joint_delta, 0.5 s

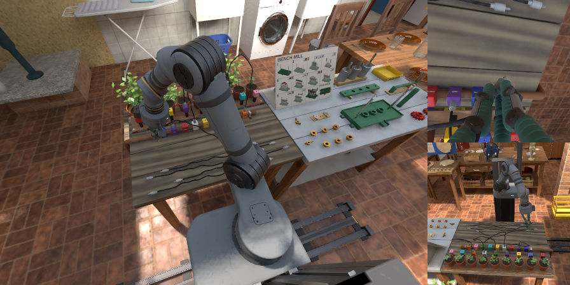R joints 4 -40 25 109 -5 35 -28, 557 246 167, 20 19 -96, -78 63 -4, 11. Torso joints 765. Base. Head -17 54. Camera 10 148 790, 56 -17 -81, -29 -96 0

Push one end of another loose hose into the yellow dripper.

R437543538516001469741489 B500500500
